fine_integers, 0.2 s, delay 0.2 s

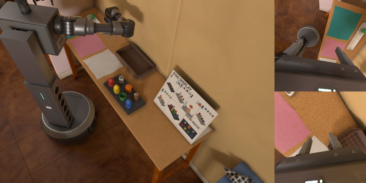R 413 -419 123, 19 7 -98, 33 -94 0, 57. L 401 106 350, 0 0 -100, 72 -70 0, 110. Camera -1042 -934 1486, 57 11 -82, 21 -98 1
41253,-41861,12318,-30461,-5147,-3153,5748,40051,10560,35021,28922,12238,67,11000

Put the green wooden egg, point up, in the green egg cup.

49028,-35962,12018,-30435,-5038,-3446,5748,40039,10566,35022,28907,12266,55,11000
